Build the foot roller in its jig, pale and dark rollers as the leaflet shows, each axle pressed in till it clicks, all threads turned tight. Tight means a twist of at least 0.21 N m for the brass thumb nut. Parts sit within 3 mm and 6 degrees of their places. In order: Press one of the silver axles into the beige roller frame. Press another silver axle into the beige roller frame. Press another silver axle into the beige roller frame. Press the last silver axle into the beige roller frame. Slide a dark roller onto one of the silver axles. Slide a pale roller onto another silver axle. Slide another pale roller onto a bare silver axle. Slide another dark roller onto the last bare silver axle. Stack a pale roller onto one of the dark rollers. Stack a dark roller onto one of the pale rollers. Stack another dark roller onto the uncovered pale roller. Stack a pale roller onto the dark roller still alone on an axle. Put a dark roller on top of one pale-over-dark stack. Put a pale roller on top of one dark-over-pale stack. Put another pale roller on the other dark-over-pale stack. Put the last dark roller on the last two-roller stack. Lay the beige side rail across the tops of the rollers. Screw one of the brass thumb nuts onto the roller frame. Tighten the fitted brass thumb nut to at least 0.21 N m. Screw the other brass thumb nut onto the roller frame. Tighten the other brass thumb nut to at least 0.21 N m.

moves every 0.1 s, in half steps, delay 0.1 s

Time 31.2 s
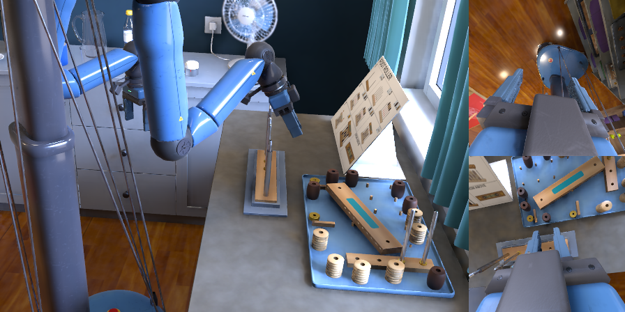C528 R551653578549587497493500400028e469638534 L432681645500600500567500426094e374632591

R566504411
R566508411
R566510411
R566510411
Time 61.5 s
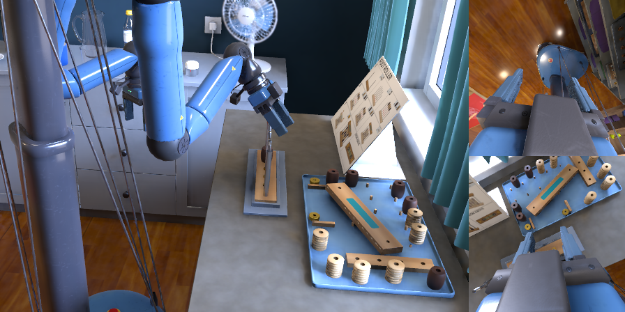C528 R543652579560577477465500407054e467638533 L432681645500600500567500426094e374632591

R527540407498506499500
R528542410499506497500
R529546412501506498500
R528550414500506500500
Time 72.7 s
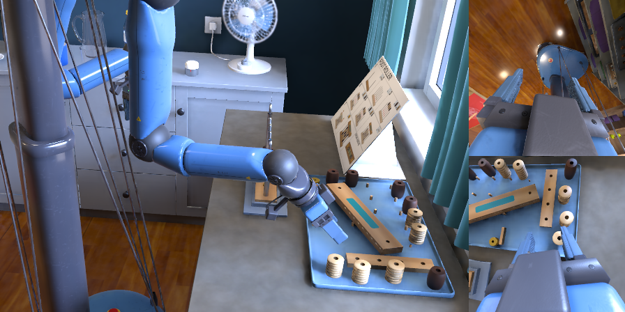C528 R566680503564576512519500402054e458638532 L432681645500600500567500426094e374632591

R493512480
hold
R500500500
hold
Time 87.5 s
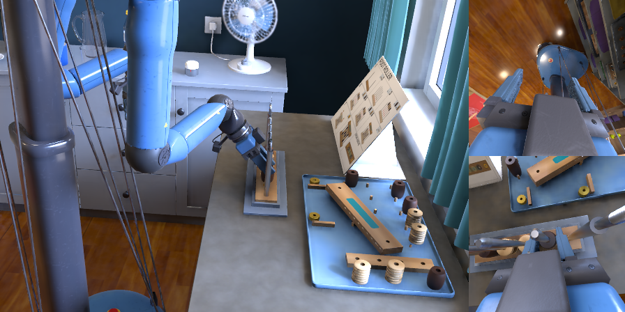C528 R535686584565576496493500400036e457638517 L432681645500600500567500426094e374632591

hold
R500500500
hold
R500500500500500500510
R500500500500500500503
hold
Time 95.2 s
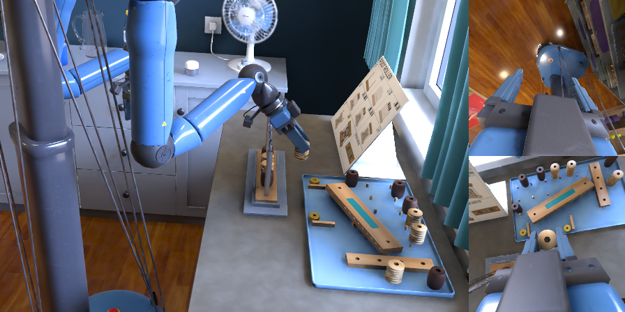C528 R554658574564576495492499400036e459638525 L432681645500600500567500426094e374632591

R463474601
R463474601
R464472600
R466472594
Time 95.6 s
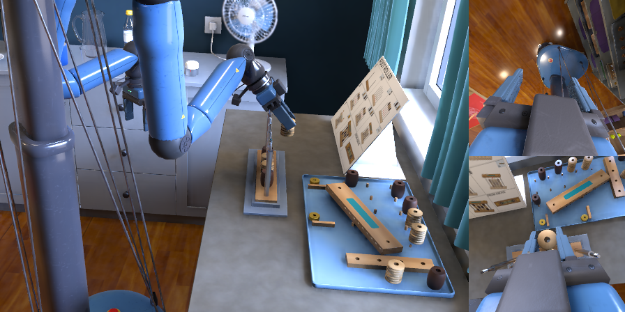C528 R546652596564576495492499400036e468638535 L432681645500600500567500426094e374632591

R472478579
R478484561
R482486550
R484490544
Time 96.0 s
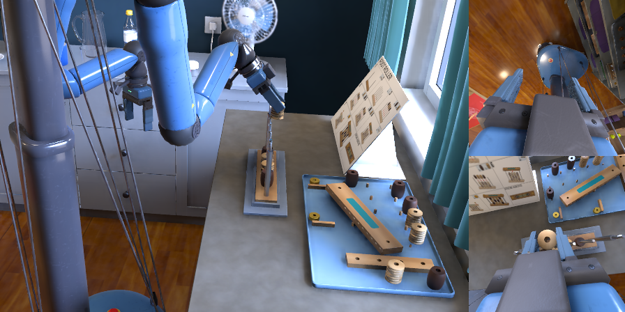C528 R540647612564577495493499400036e473636548 L432681645500600500567500426094e374632591

R485500537
R489508531
R494506518
hold
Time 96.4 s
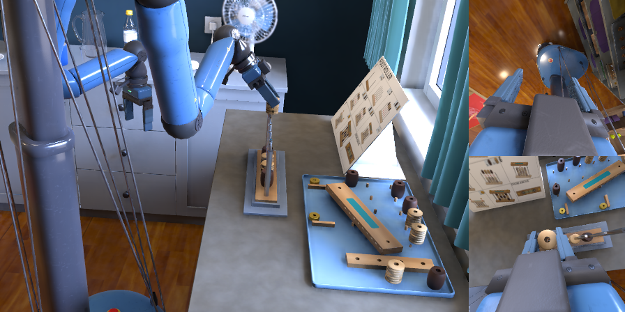C528 R538647620564577495493499400036e474634555 L432681645500600500567500426094e374632591

hold
hold
hold
R498516499
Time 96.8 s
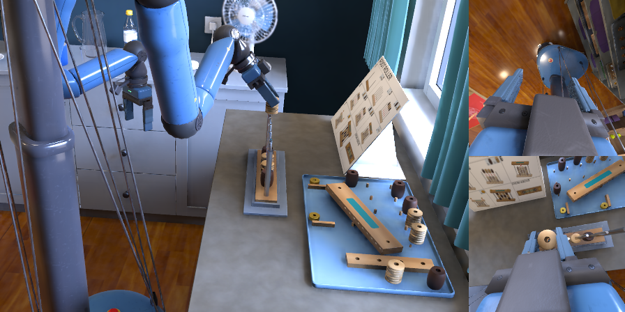C528 R538647620564577495493500400036e474634555 L432681645500600500567500426094e374632591

R498530499
R498534499
R498538499502500501500
R500554500
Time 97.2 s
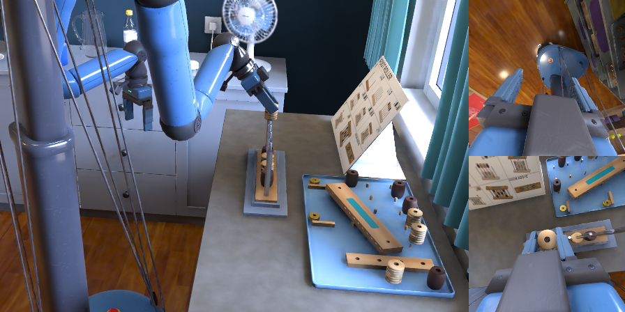C528 R537654620564577495493500400036e473635553 L432681645500600500567500426094e374632591

R501570498
R500580500
R500580500
R500562500
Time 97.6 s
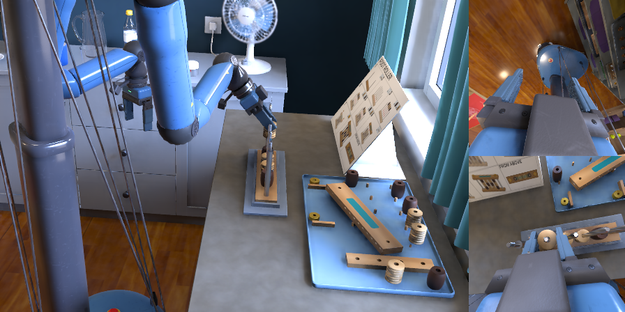C528 R537670620564577495492500400036e472636549 L432681645500600500567500426094e374632591

R500540500
R500520500
R500506500
hold
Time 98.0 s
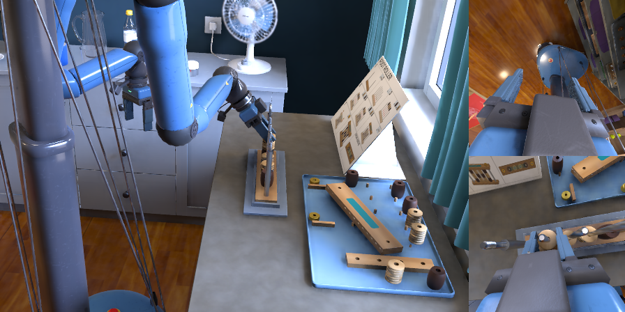C528 R537677620564577495493500400036e471636548 L432681645500600500567500426094e374632591

hold
R500500500500500500510
R500500500500500500503
hold
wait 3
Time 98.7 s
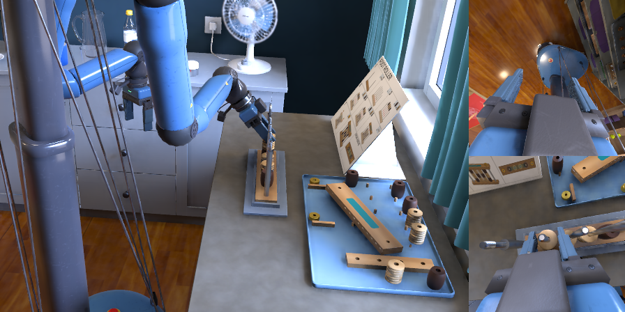C528 R537677620564577495493500400039e471636548 L432681645500600500567500426094e374632591

hold
R486488501
R471472502
R460456502
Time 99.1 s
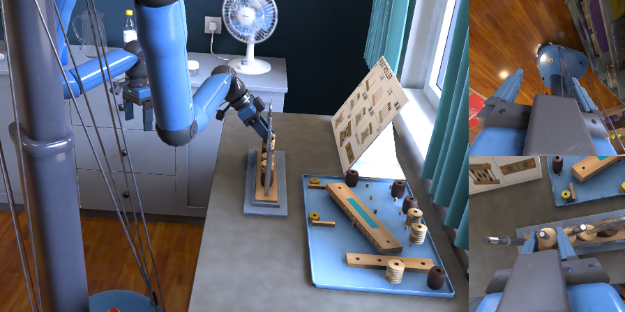C528 R534674620564577495493500400039e471636548 L432681645500600500567500426094e374632591

R458444501500500500514
R480436495
R511432490
R544434484
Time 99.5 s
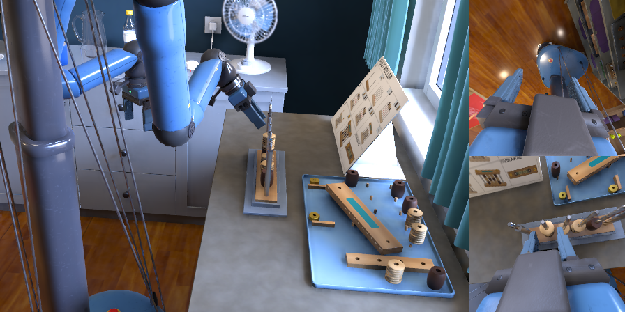C528 R529663620564577496493500400039e469636548 L432681645500600500567500426094e374632591

R571444482498500499500
R587466482
R595488481
R595510481501498498500
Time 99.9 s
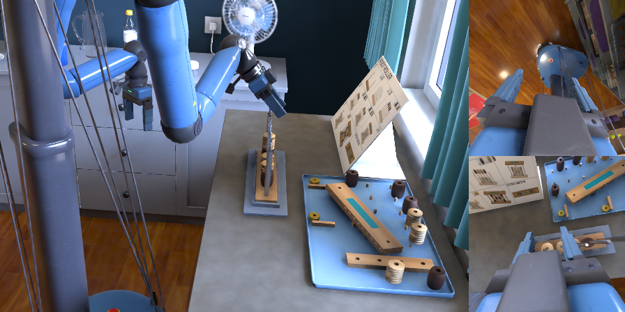C528 R545653616564577495493500400053e474635551 L432681645500600500567500426094e374632591

R594524483
R592536482500498500500
R589542483
R584550480
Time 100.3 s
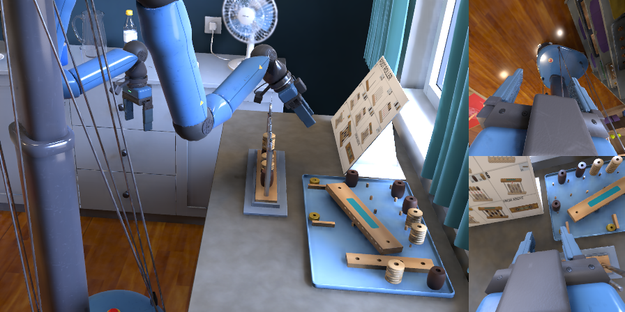C528 R566659611564577496494500400053e481634552 L432681645500600500567500426094e374632591

R579556477
R575560475
R572562473
R565564473
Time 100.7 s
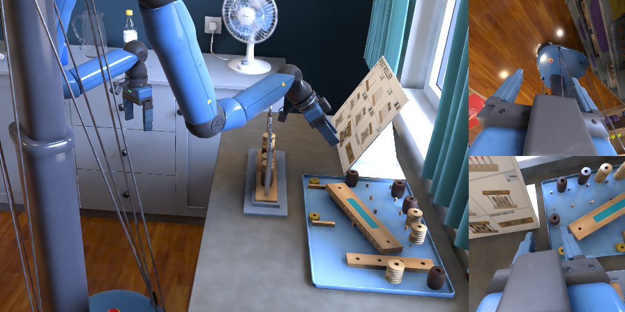C528 R584671606564577496494500400053e488632552 L432681645500600500567500426094e374632591

R555562474500502500500
R540550479
R524534486
R511518493
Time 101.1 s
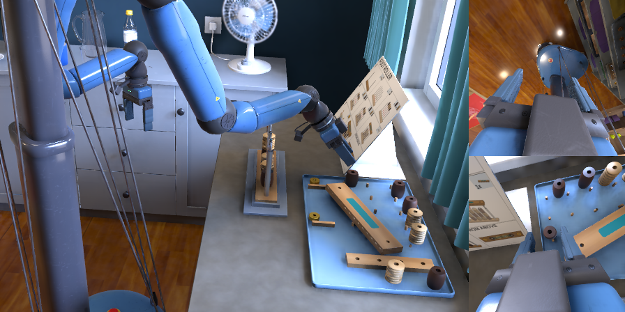C528 R595683600564577495493500400053e494630553 L432681645500600500567500426094e374632591

hold
hold
hold
R504512500
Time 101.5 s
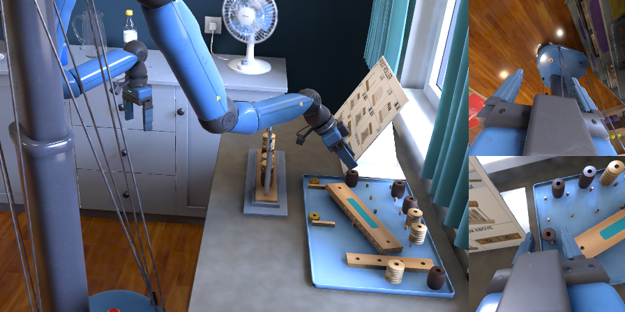C528 R595684600564577496493500400053e496629553 L432681645500600500567500426094e374632591

R510526499
R514536499
R514540499500502500460
R513536498500502500460
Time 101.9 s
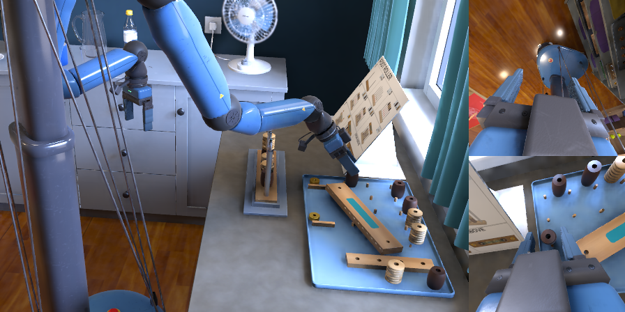C528 R598691600564577495493500400053e498628555 L432681645500600500567500426094e374632591

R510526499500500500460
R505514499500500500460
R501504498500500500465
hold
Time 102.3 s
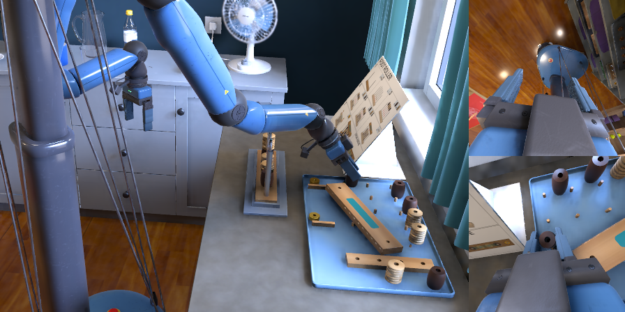C528 R600695600564576495492500400034e501626557 L432681645500600500567500426094e374631591

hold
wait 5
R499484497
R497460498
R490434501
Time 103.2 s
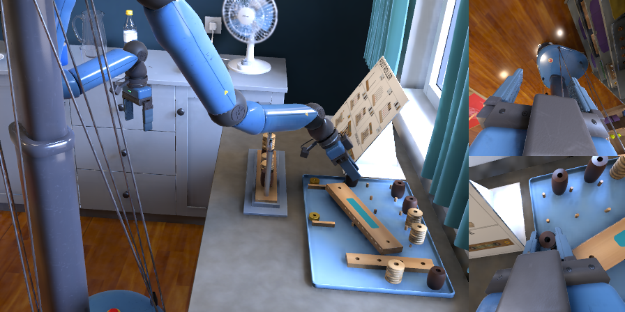C528 R600694599564577495493500400034e501626556 L432681645500600500567500426094e374632591

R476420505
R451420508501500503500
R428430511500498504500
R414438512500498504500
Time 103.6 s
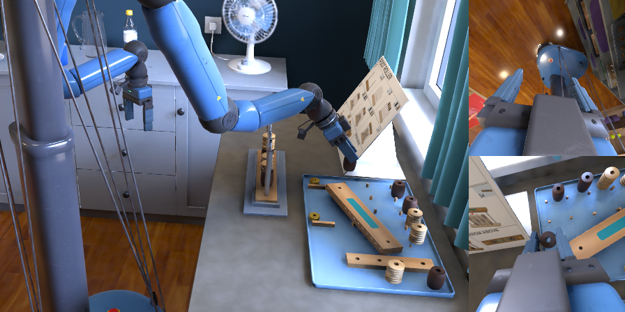C528 R594678600563577496493500400035e494630553 L432681645500600500567500426094e374632591

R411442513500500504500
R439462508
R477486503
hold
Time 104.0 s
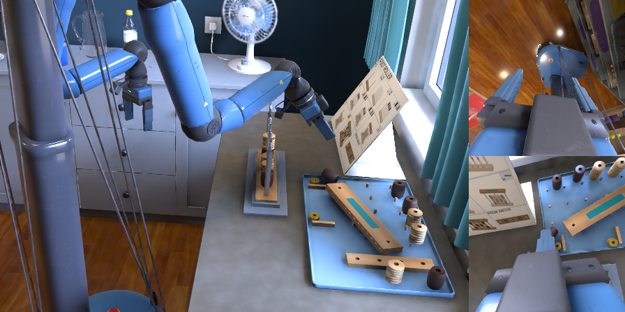C528 R577666603562579496494500400000e485633550 L432681645500600500567500426094e374632591

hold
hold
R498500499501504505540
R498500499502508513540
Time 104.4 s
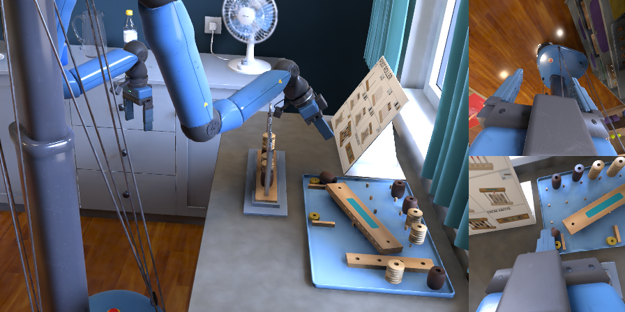C528 R577666603561579496493500400000e485633550 L432681645500600500567500426094e374632591

R501500498501512522540
R501500498503516527540
R503500499505520531540
R501500498507520532528
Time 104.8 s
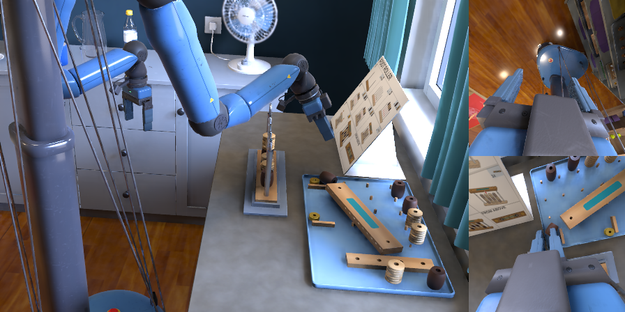C528 R577666603549587493485500401022e491631554 L432681645500600500567500426094e374632591

R501500498507520532500
R501500498508520530500
R501498498511520529500
R502500497510520529500
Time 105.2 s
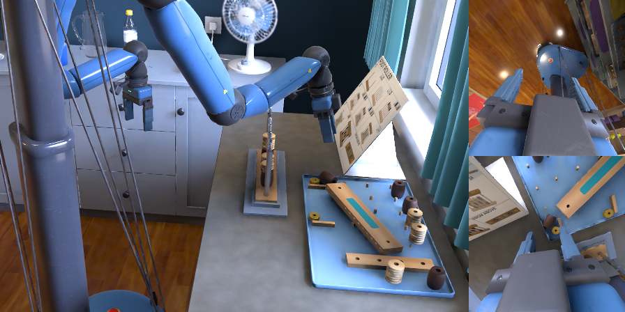C528 R577666603525596492469500405050e501625558 L432681645500600500567500426094e374632591

R502500497511518529500
R501500498512518530500
R501500498515520530500
R501500498516520528500
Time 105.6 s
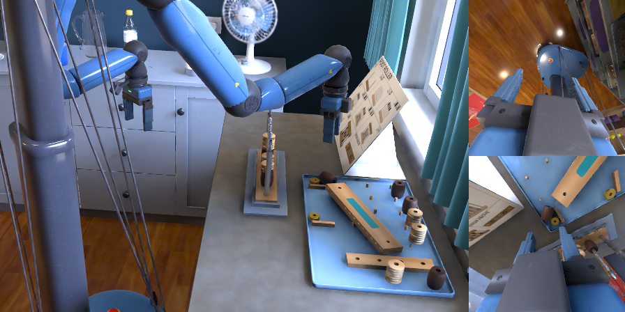C528 R578667602502600499455500410050e510620559 L432681645500600500567500426094e374632591

R501500498517520526500
R504498498517520526500
R504498498517520526500
R504500498520520526500
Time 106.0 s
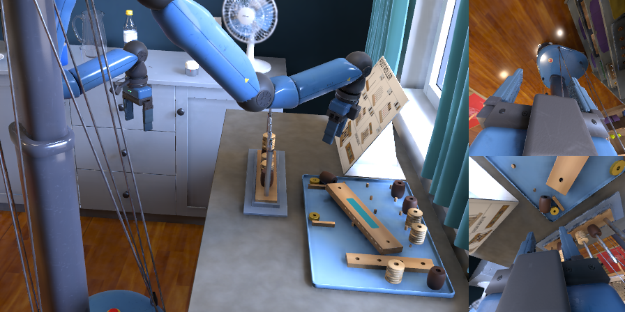C528 R578667602482598513442500419050e518615557 L432681645500600500567500426094e374632591

R504500498521520524500
R501500498521518524500
R501500498522518522500
R502500497521518519500
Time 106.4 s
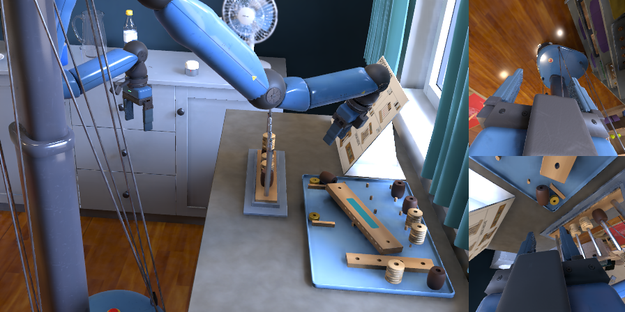C528 R579667601467589531430500428050e524612553 L432681645500600500567500426094e374632591

R502500497517514515500
R501498498511510509500
R500500500504504505500
hold
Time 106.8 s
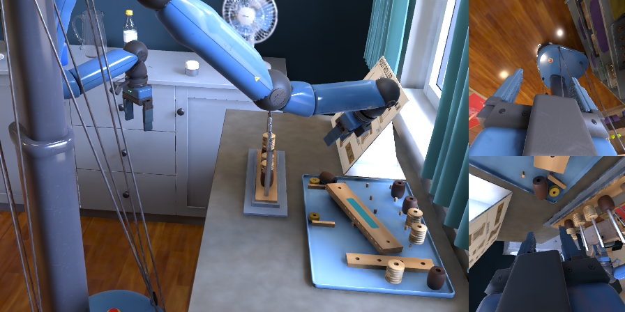C528 R579667601462580546423500436050e526611549 L432681645500600500567500426094e374632591

R500500500500500500500
R500498500
R500500500 L500500500
R500508500e500510500 L500508500e500510500
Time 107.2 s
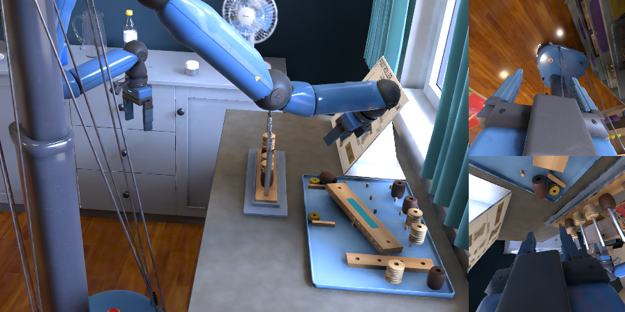C528 R579667601461580547423500437050e526611549 L432681645500600500567500426094e374632591

R500524500e500526500 L500524500e500524500
R500540500e500538500 L500540500e500536500
R500550500e500540500 L500550500e498540499
R502548501e502540501 L500550500e498540499
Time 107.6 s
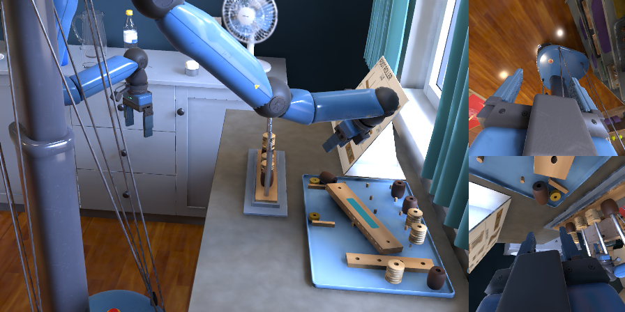C528 R579674601461580547423500437050e526615549 L432688645500600500567500426094e374636591

R500542500e500540500 L500542500e500540500
R500538500e498542499 L498536499e500540500
R498538499e498542499 L498538499e500542500
R500534500e498542499 L500536500e500542500
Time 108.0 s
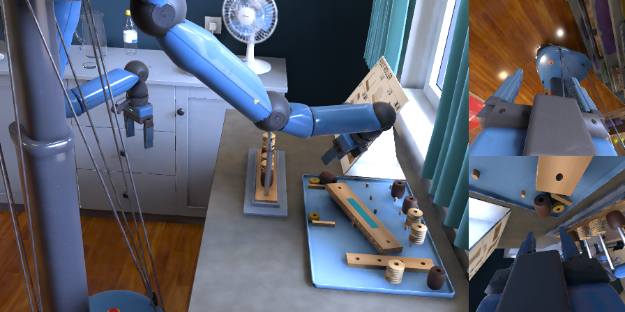C528 R579683601461580547423500437050e527624549 L432698645500600500567500426094e374645591

R500522500e498536499 L500522500e502534501
hold
hold
hold
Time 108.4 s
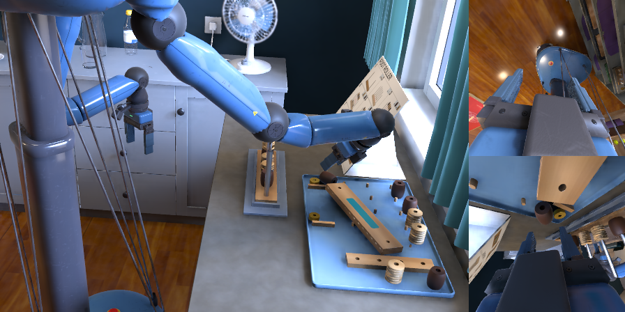C528 R579687601461580547423500436050e526631549 L432702645500600500567500426094e374652591

hold
hold
R500516500
R500532500502500501500
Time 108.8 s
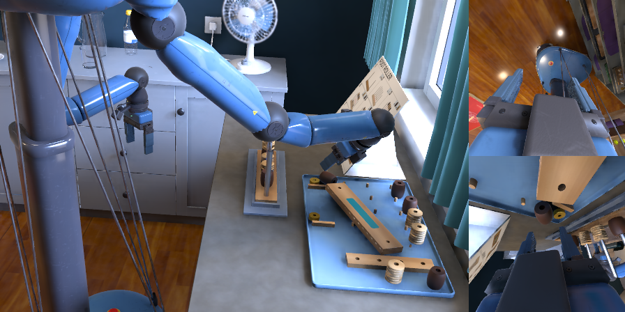C528 R579688601462580547423500437050e526631549 L432702645500600500567500426094e374652591

R500538500
R501536498502502501460
R501532498500502500460
R500526500501500498460
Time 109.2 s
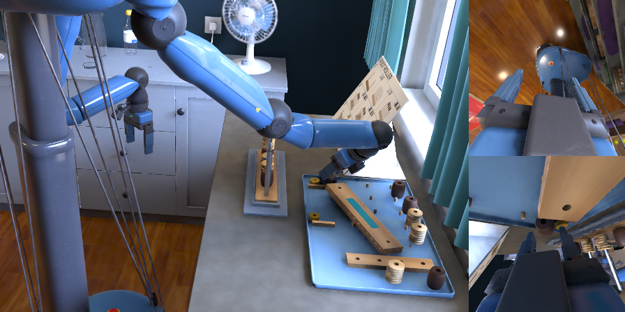C528 R579696601461579548422500437050e528629549 L432702645500600500567500426094e374652591

R500516500
hold
R500500500500500500461
hold
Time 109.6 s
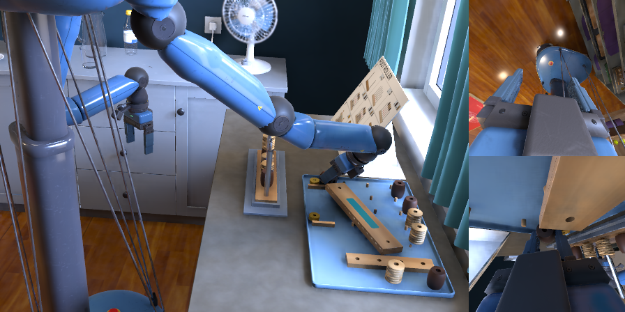C528 R579699601461579548423501437034e530627549 L432702645500600500567500426094e374652591

hold
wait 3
R500478500
R500454500
R499430502498500499500
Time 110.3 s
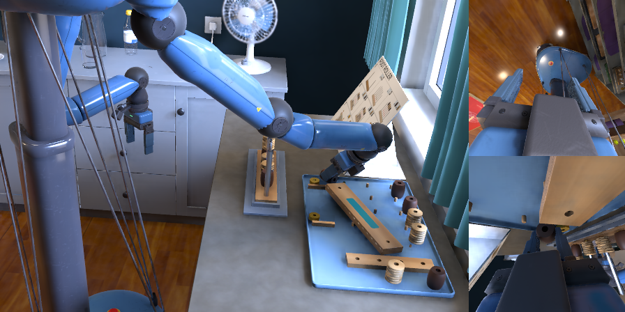C528 R580695601461579548423501437034e529628549 L432702645500600500567500426094e374652591

R501412510497498498500
R507416527491494492500
R512430547483490485500
R516454563479488481500
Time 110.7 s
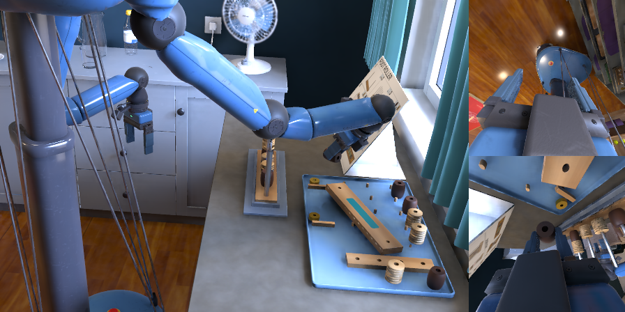C528 R581678605464583542424501435034e527630551 L432702644500600500567500426094e374652591

R518474568475486479500
R512482563475486476500
R506484552477486472500
R499484541479484473500
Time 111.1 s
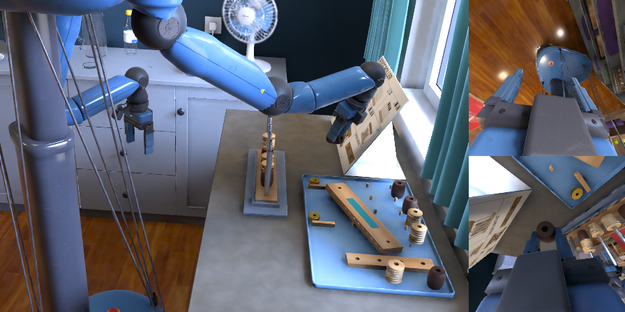C528 R584672619476594522432500427034e529621564 L432702645500600500567500426094e374652591

R492482533479484473500
R484484523480484472500
R477486515480482472500
R471486506481482473500
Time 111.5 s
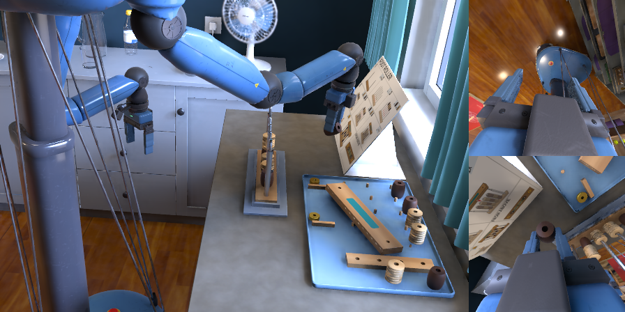C528 R582669625495600504442501419034e524620573 L432702645500600500567500426094e374652591

R464486495481482473500
R457486486484482472500
R452484479485482470500
R448484474485482470500
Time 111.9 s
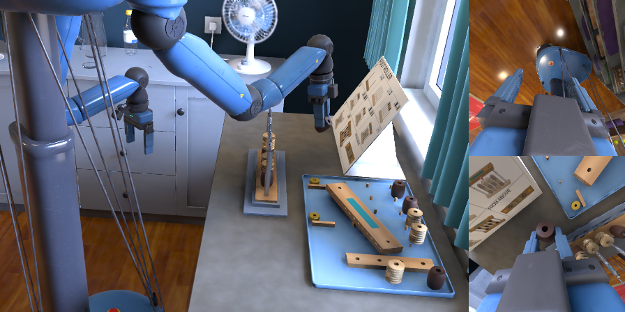C528 R572665623520598491455501411034e508634574 L432702645500600500567500426094e374652591

R446482473487480471500
R442480473488480470500
R441478474488482470500
R439476473488482470500
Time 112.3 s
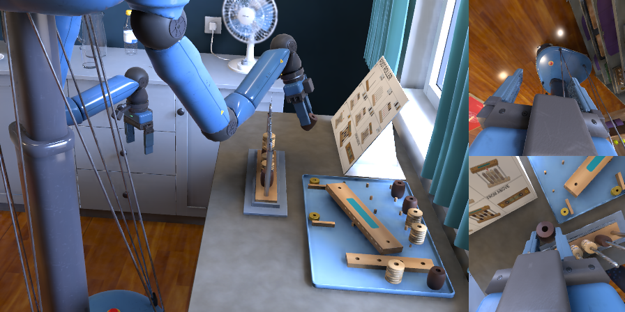C528 R561661618541590487468501405034e496643570 L432702645500600500567500426094e374652591

R436474474491482469500
R435472476493482468500
R437470477495484469500
R447472480496486475500
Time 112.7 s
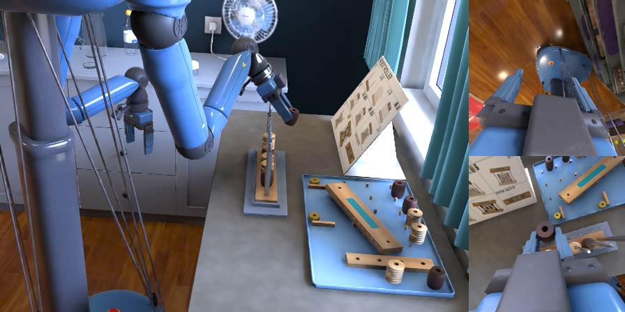C528 R545654612565575489483501401034e478653558 L432702645500600500567500426094e374652591

R458478485495490481500
R465482489496492484500
R468486491499492486500
R473496491500492488500
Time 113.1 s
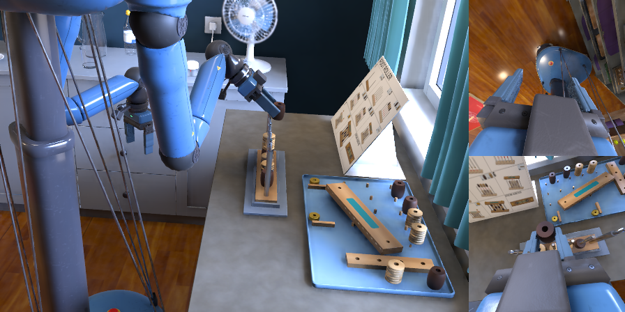C528 R537650610575566492490500401034e472656552 L432702645500600500567500426094e374652591

R478504494499494490500
R488504497
hold
R500500500
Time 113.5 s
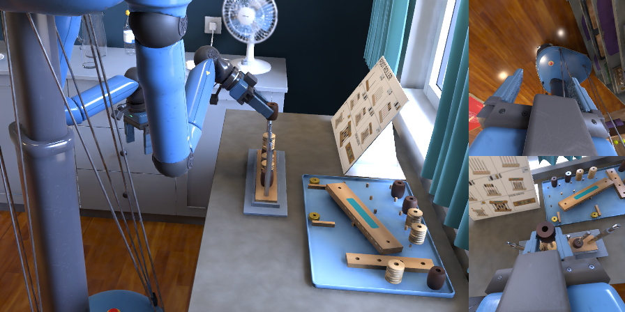C528 R533650608579562495493500400034e469657547 L432702645500600500567500426094e374652591

hold
R500502500
R498514499500500504500
R498528499499500509500
